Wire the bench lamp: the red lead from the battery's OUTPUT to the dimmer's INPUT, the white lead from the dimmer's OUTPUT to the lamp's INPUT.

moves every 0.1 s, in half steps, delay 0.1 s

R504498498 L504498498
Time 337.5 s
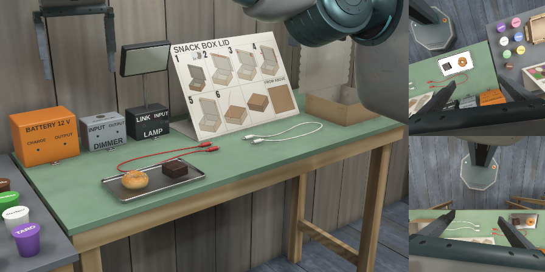C522 R568549527500600500410500456128e627485587 L434560501500600500410500456128e454477419

B495501500
B483504500
B468509500
R505496488 L505492488 B455512499
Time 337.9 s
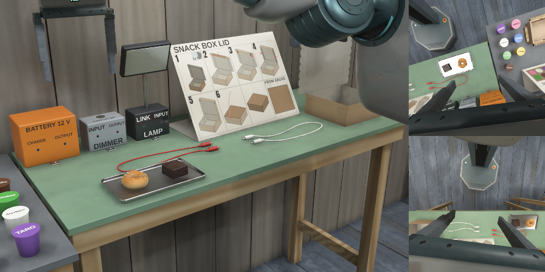C522 R568550524500600499410500456128e627485584 L435561498500600499410500456128e454477416

B448514499
B448513500
B456511500
B469508500
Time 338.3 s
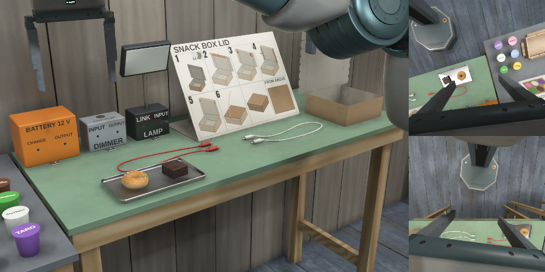C522 R573549500500600501410500456128e631485564 L439560474500600501410500456128e458477395

B486504500
hold
hold
hold
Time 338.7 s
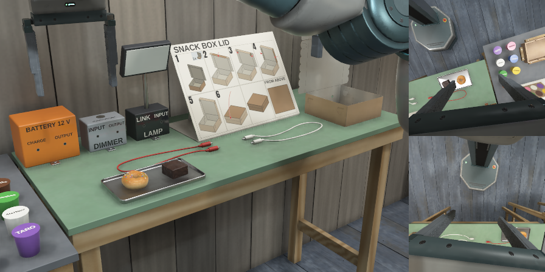C522 R574550497500600500410500456128e634486557 L440561471500600500410500456128e460477389

hold
hold
hold
hold
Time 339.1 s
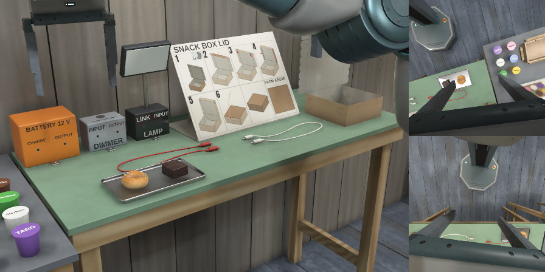C522 R574549495500600500410500456128e633485556 L440560469500600500410500456128e460477388

hold
hold
hold
hold
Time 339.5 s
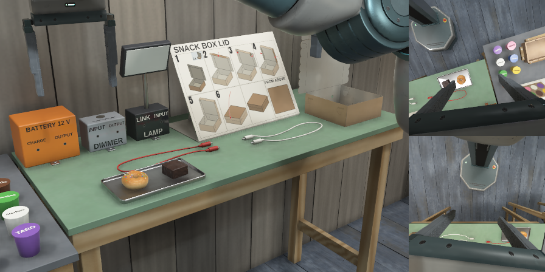C522 R574549496500600500410500456128e633485556 L440560470500600500410500456128e460477388

hold
hold
hold
L502498498
L500498494502500500500
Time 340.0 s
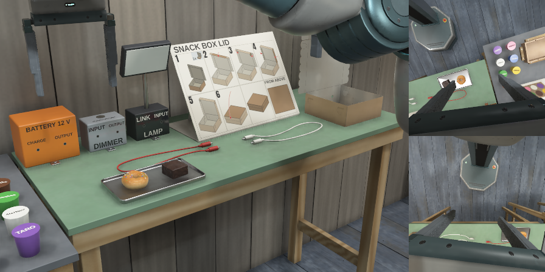C522 R574549496500600500410500456128e633485556 L440560470500600500410500456128e460477388

L497498490
L495500486504500498500e499508486
L493500483506500498500e501508482
L493502481506500498500e502510474
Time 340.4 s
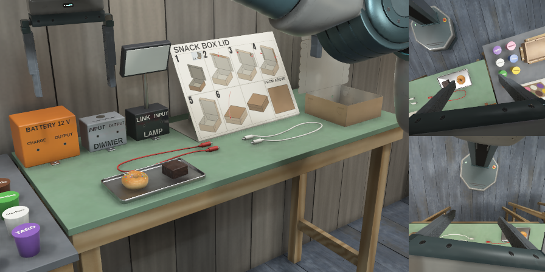C522 R574549496500600500410500456128e633485556 L439561469501600501410501456128e460478386

L492504479508500499500e500516472
L492506477508502499500e498524470
L490510475508502497500e499528466
L490512473510502497500e499532466
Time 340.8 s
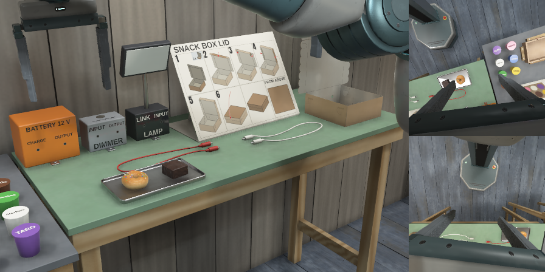C522 R574549496500600500410500456128e633485556 L438562466502600505410504456128e460481381

L490518473510502495500e499536464
L492522473510502495500e499540462
L494530473510502495500e499546462
L496536476510504495500e497556464
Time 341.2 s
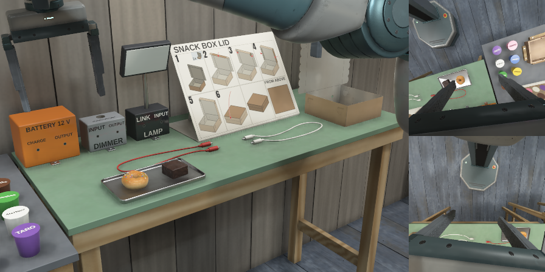C522 R574549496500600500410500456128e633485556 L435565461505599512410510458128e460489372

L500542478511504493500e497564466
L503548484511506491500
L509554491511506491500e494576477
L514560499513510491500e493584481
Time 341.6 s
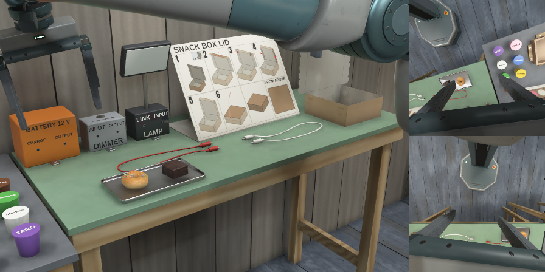C522 R574549496500600500410500456128e633485556 L435571458509598517409516461128e460497368

L521562510513512491500e493590487
L529564520513514491500e490596499
L534564533513516491500
L541564545513520491500e486604521
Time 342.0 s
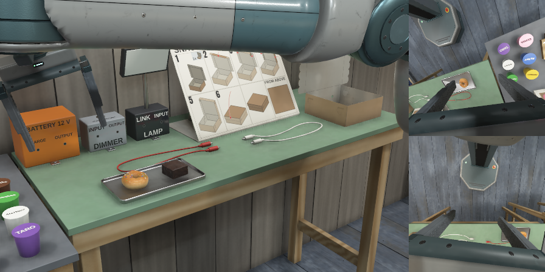C522 R574549496500600500410500456128e634485556 L437581459516596524408523467128e459509365

L546560556515522491500e488600531
L553556568515526491500e487596545
L558550579515528493500e488592553
L563544589514530495500e487584565
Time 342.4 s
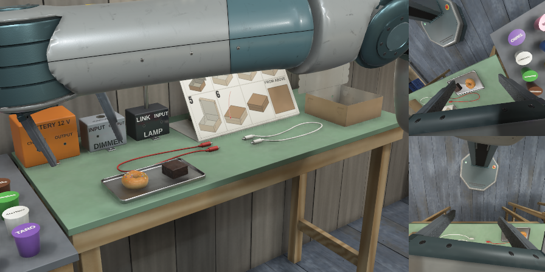C522 R574549496500600500410500456128e633485556 L443592468524593528407530480128e457525369

L569536595514532497500e486574575
L571528600514534499500e488566583
L574520604514536501500e487554593
L576512604514536503500e489544597
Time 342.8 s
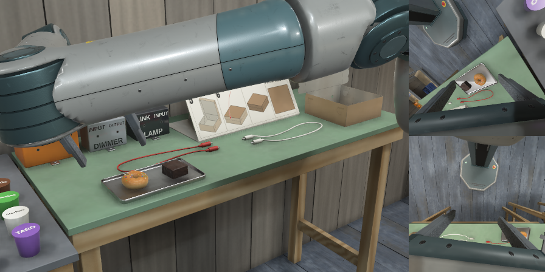C522 R574549496500600500410500456128e633485556 L454599483532590530406534500128e455537380

L578506604514536505500e490534600
L578498604514538507500e492524604
L577492600511538509500e494516606
L575486598511538511500e498512608
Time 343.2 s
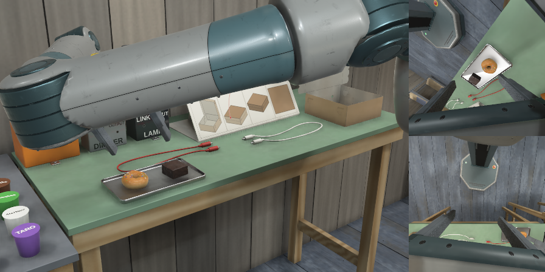C522 R574549496500600500410500456128e633485556 L466601500537588529408531522128e453543395

L573482592509536513500e500504608
L570480585509536515500e502494606
L566480579507534515500e502482602
L561478573505532516500e505476597
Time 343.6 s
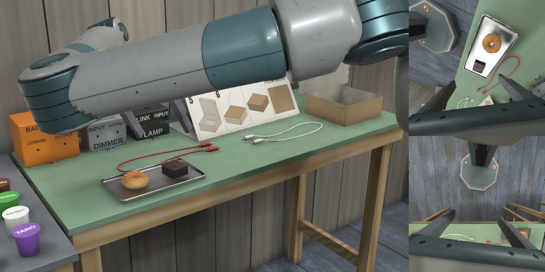C522 R574549496500600500410500456128e633485556 L478599515537589526413524543128e453544413

L555478568505532516500e507472593
L551476562505530516500e509472587
L546476556505528516500e512472583
L540474549503524518500e512470575
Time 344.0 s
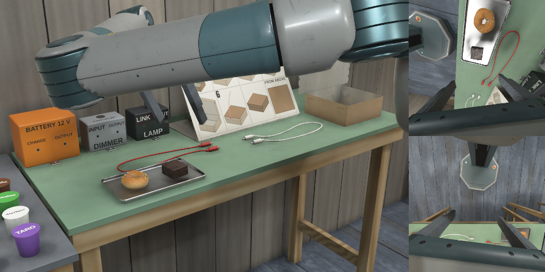C522 R574549496500600500410500456128e633485556 L487596527534592522421515559128e454540428

L535476543503522518500e513468569
L531476538503520516500e513468563
L528478532503518514500e512470553
L524480528501516512500e512476547
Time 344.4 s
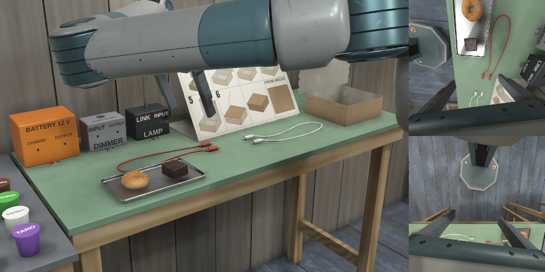C522 R574549496500600500410500456128e633485556 L494592535527594519429506570128e456533440

L518482521501512510500e511476541
L515486517501510510500e510480533
L511488513501508508500
L509490509
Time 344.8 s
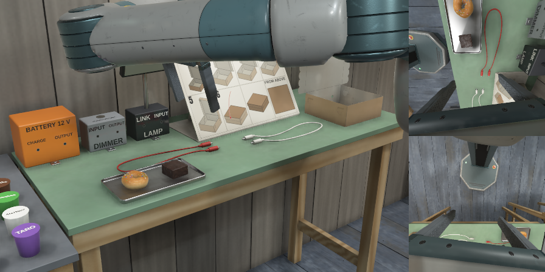C522 R574549496500600500410500456128e633485556 L496590539523596518434502575128e458530445

hold
L504496500
hold
hold
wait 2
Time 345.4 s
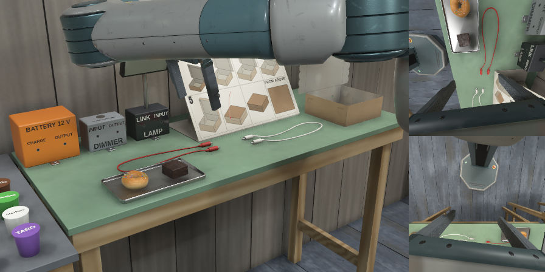C522 R574549496500600500410500456128e633485556 L497589540521596518435500576128e458529446

L504496498
hold
hold
L504496498
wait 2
L507516509500504500479
L512538521500508500460
L521570538502514498460
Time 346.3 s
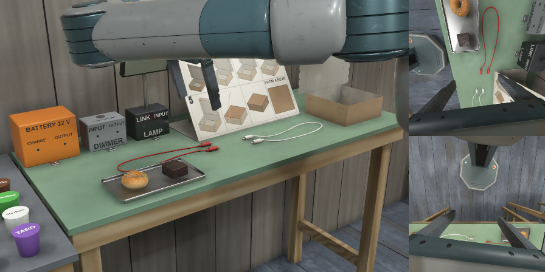C522 R574549496500600500410500456128e633485556 L498590540522596518436500577110e458529447

L524588550502518498460
L526594552502518498460
L524584548502518498473e534544551
L519564536504514498500e527532540
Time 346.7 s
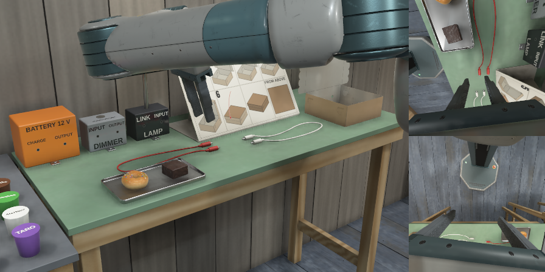C522 R574549496500600500410500456128e633485556 L501604548525596516444501583032e462536454

L514544523
L509524513502504500500
hold
hold
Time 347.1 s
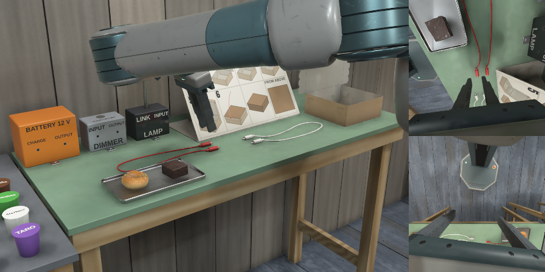C522 R574549496500600500410500456128e633485556 L503612552526595516448500585030e466541458

hold
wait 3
L506516500
L510536503500502500500
L514560505
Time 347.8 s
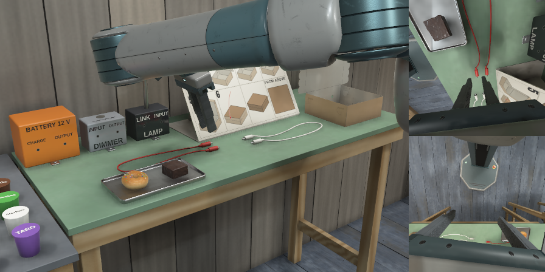C522 R574549496500600500410500456128e633485556 L503613553526595516448500586030e467542459

L512570507
L510566505
L508554503
L504538498
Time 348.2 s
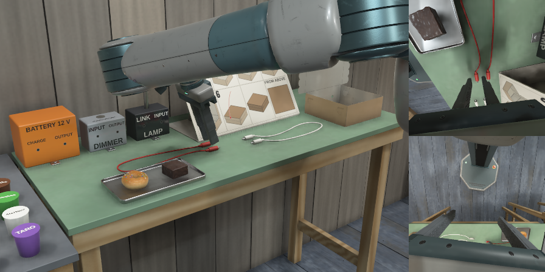C522 R574549496500600500410500456128e633485556 L505623554527595515449501586030e469547461

L502526498
L502514498
hold
hold
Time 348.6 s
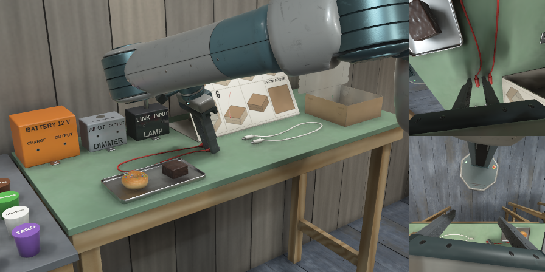C522 R574549496500600500410500456128e633485556 L505628554526595515449500586030e470550461

hold
L502502498
L502504498
L502506498
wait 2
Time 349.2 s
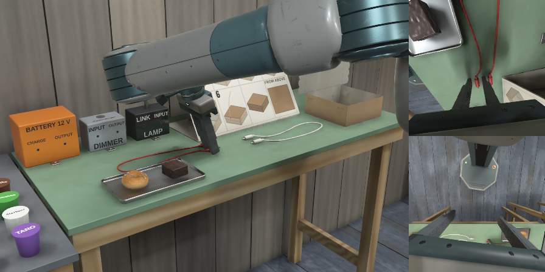C522 R574549496500600500410500456128e633485556 L505629554526595516449500586030e470550461

L502502498
L502500498500500500470
hold
hold
hold
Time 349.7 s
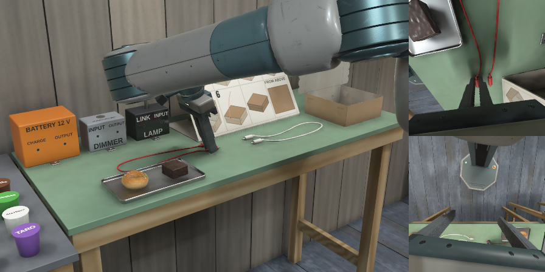C522 R574549496500600500410500456128e633485556 L505629554526595516449500586011e470550461

hold
hold
L502476498500498500500
L498452498500494500500e490474497
L488422497500482500500e481458491
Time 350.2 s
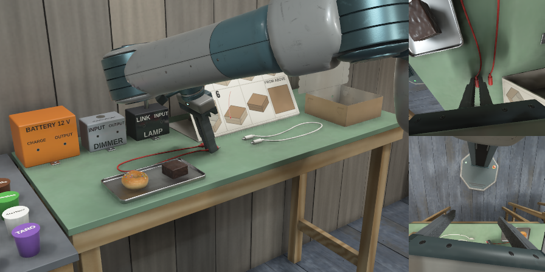C522 R574549496500600500410500456128e633485556 L505628554526595516448500586011e470550461

L477406492500468500500
L463410487500456500500
L447422484500452500500
L429444479500450500500
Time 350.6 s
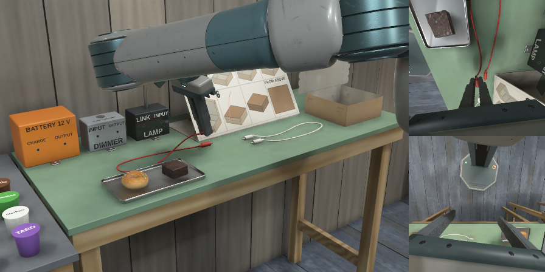C522 R574549496500600500410500456128e633485556 L501614553523595521434500575011e466543457

L414464473498450500500
L402478469500450500500
L398484468500450500500e476484448
L394488466500450500500
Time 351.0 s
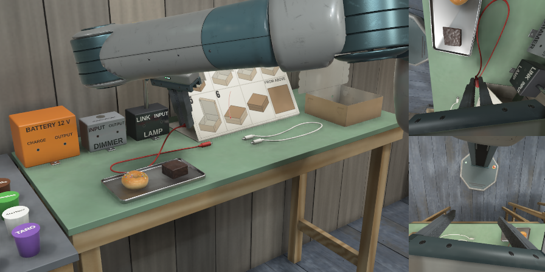C522 R574549496500600500410500456128e633485556 L486608549517595526416500554011e461539449

L394488466500450502500
L392490464500450502500
L394490464500450502500
L394494466500450502500
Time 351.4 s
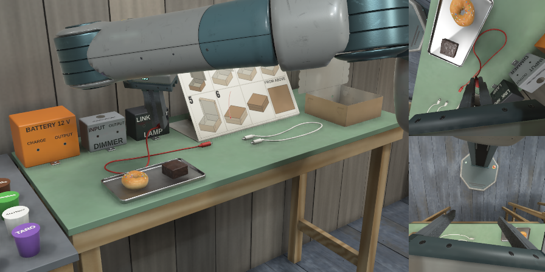C522 R574549496500600500410500456128e633485556 L469606543508595529404500528011e457537440

L394496466500450502500
L394502466500450500500e492494473
L394506466500448500500e494494477
L396514468500448500500
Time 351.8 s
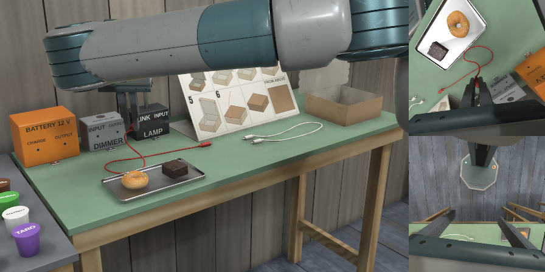C522 R574549496500600500410500456128e633485556 L451606538500595530400500500011e455536433

L396518468500450502500
L398524470500450502500
L398528470500450502500
L400530470500450502500
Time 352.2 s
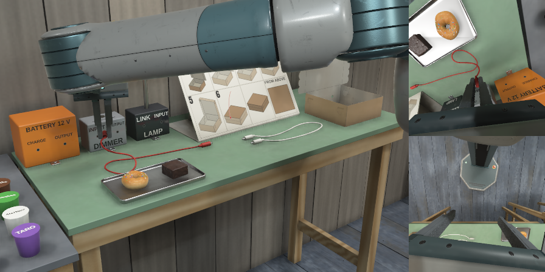C522 R574549496500600500410500456128e633485556 L433610533491595529404500471011e454536430

L404532475500452502500
L413530489500460502500
L425530506500470502500
L444522520
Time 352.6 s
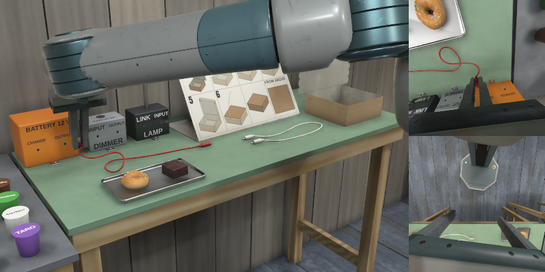C522 R574549496500600500410500456128e633485556 L417616530485595525415500448011e455538432

L464516525500492502500
L483506519
hold
hold
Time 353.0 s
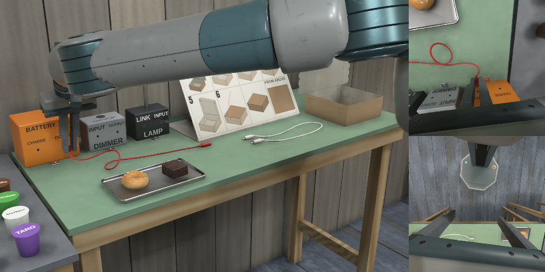C522 R574549496500600500410500456128e633485556 L411619534483596524418500443011e458541440

hold
hold
hold
hold
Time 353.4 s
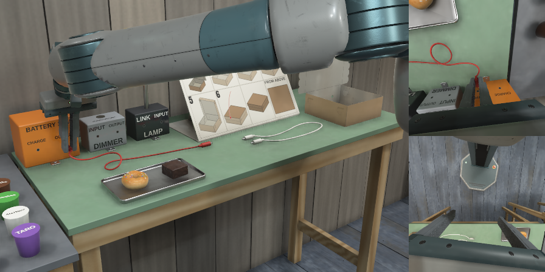C522 R574549496500600500410500456128e633485556 L411619534483595524418500443011e458541441

hold
hold
hold
hold
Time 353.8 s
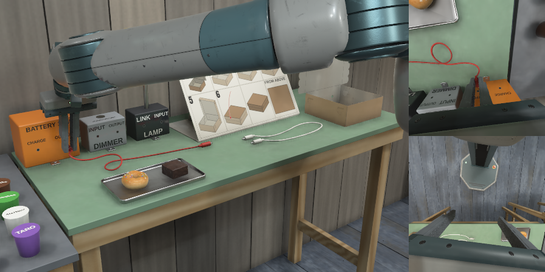C522 R574549496500600500410500456128e633485556 L411619534483595524418500443011e458541441

hold
L500498506e507496519
L497498514
L497498518
L495498516
L495496514
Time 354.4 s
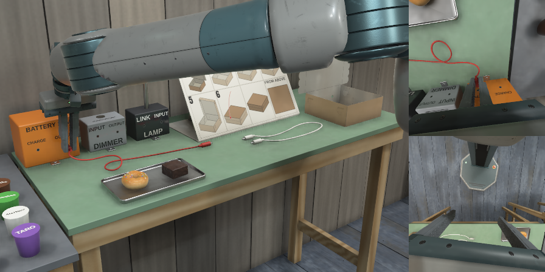C522 R574549496500600500410500456128e633485556 L410619536483595524418500443011e459540444

L493496512
L493496512
L491496515502500502500
L491496517
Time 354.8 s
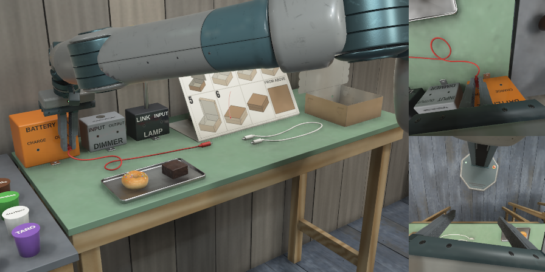C522 R574549496500600500410500456128e633485556 L409619538483596524418500443011e461540448

L489496519
L489496517
hold
hold
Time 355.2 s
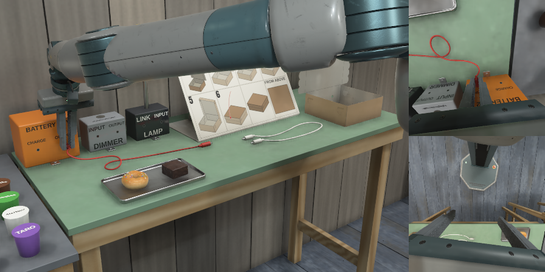C522 R574549495500600500410500456128e633485556 L408619539484596523417500444011e462540451

hold
L500498504
L504498496
hold
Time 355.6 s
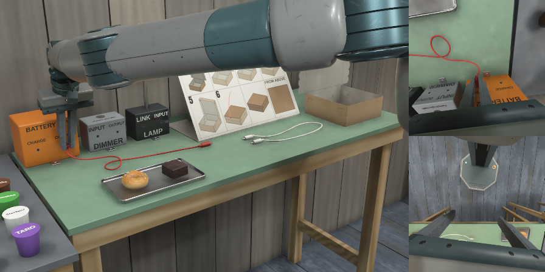C522 R574549495500600500410500456128e633485556 L408619539484596523417500444011e462540451

hold
L504496496
hold
hold
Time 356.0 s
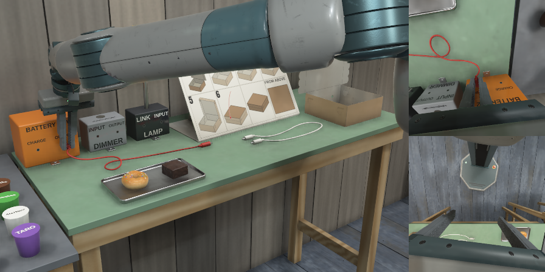C522 R574549496500600500410500456128e633485556 L408619539482595525418500443011e461540448

hold
hold
L504496496500500500519
hold
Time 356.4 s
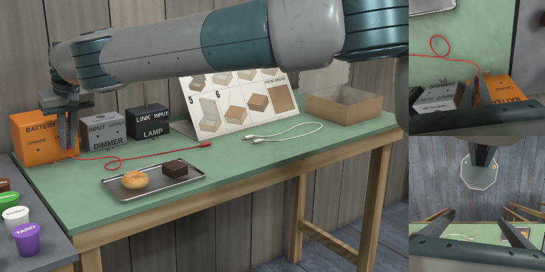C522 R574549496500600500410500456128e633485556 L408619539482595525418500443011e460540448

hold
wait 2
L504498500
hold
hold
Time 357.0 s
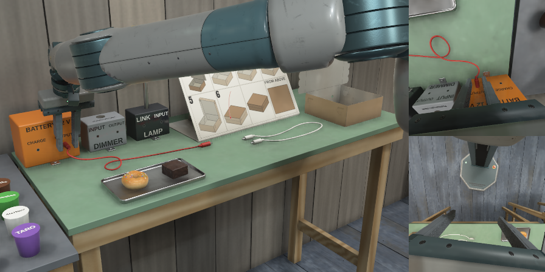C522 R574549496500600500410500456128e633485556 L408619539483595525418500443030e461541448

hold
L509474493
L515452487500502500500
L535424487500510500500
L557416490500522500500
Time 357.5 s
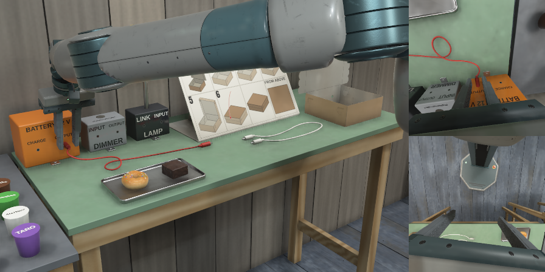C522 R574549496500600500410500456128e633485556 L409617538482595525417500444030e459539446

L578430500500534500500e482470467
L591454513500542500500e490480479
L599476521500548498500
L599486523500550498500
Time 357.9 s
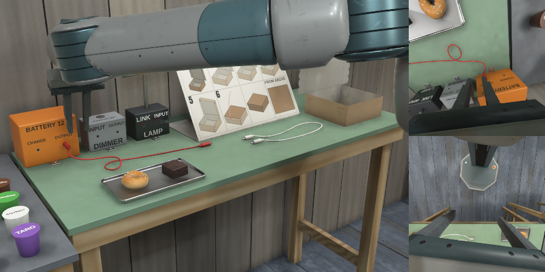C522 R574549496500600500410500456128e633485556 L419605538486595528410499457030e456534438

L598486525500550498500
L601488524500552500500
L601488524500552500500
L601490524500552500500
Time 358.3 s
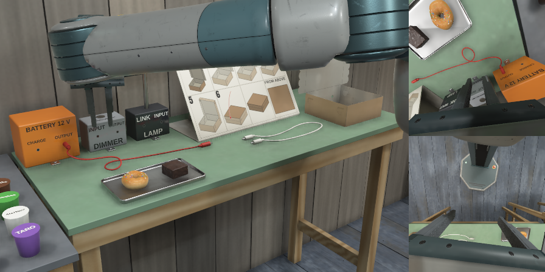C522 R574549496500600500410500456128e633485556 L435604542495595530401499484030e456534438

L598492525500550498500
L598496525498550498500e512502533
L596500525498550500500e513502535
L596504525500550500500e515506541
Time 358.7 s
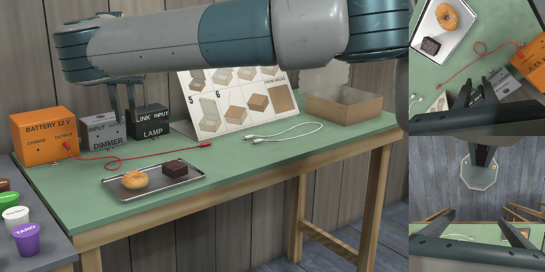C522 R574549496500600500410500456128e633485556 L452603546505595530401500516030e457535442

L594506527500550500500e517508539
L594510527500550498500
L594514529500550500500
L594516529500550500497
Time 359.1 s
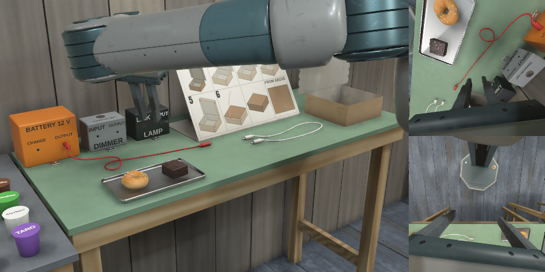C522 R574549496500600500410500456128e633485556 L466604550512595528408500540030e459536446

L594520529500550500500
L592522527500550500500
L590524527500550500500
L588522527500548498500
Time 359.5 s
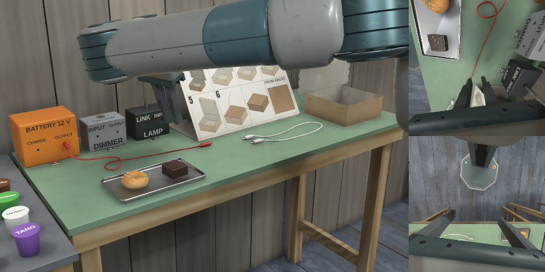C522 R574549496500600500410500456128e633485556 L481607555519595523423500564027e463539454

L580520526500544498500
L569516521500538500500e534510553
L551512516500528500500e527504540
L537506509502520500500
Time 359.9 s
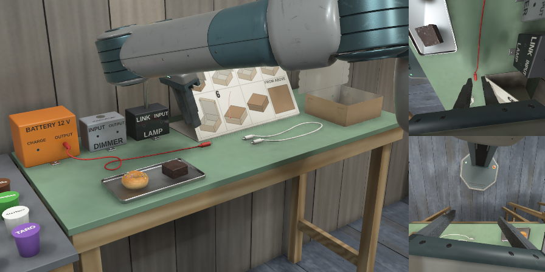C522 R574549496500600500410500456128e633485556 L495612560526595517444500583027e470541464

L522502506
hold
hold
hold
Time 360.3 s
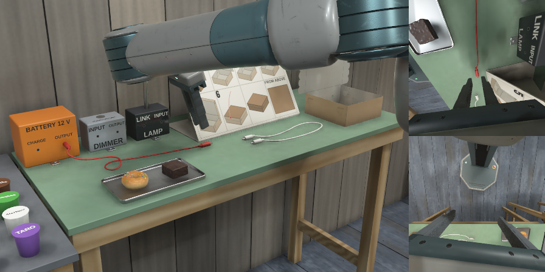C522 R574549496500600500410500456128e633485556 L498613561527595516450500586027e470542465

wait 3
L506514500
L510532505500498500500
L514556507500496500500
L514566507
